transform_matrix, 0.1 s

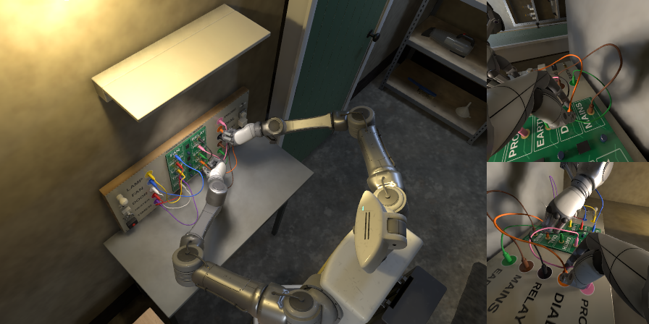R 792 -180 232, 88 1 -47, -1 100 1, 1, tips 16 38 134, 17 63 136, 7 47 80, -11 43 71. L 782 -53 121, 88 1 -48, 0 100 0, 3, tips 16 -36 134, 17 -64 135, 7 -47 80, -11 -43 71. Base. Camera 113 529 1492, 35 -43 -83, -72 -69 6
right matrix: -0.470 -0.013 0.882 0.792 -0.001 1.000 0.015 -0.180 -0.883 0.006 -0.470 0.232; gripper: 0.001; thumb: 0.016 0.038 0.134; index: 0.017 0.063 0.136; middle: 0.007 0.047 0.080; ring: -0.011 0.043 0.071
left matrix: -0.475 -0.005 0.880 0.782 -0.001 1.000 0.005 -0.053 -0.880 0.002 -0.475 0.121; gripper: 0.003; thumb: 0.016 -0.036 0.134; index: 0.017 -0.064 0.135; middle: 0.007 -0.047 0.080; ring: -0.011 -0.043 0.071
base: 0.000 0.000 0.000

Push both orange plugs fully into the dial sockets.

right matrix: -0.470 -0.014 0.882 0.791 -0.001 1.000 0.015 -0.180 -0.882 0.006 -0.470 0.232; gripper: 0.000; thumb: 0.017 0.041 0.134; index: 0.018 0.058 0.136; middle: 0.006 0.047 0.080
left matrix: -0.475 -0.005 0.880 0.782 0.000 1.000 0.005 -0.053 -0.880 0.002 -0.475 0.121; gripper: 0.000; thumb: 0.016 -0.039 0.134; index: 0.017 -0.060 0.135
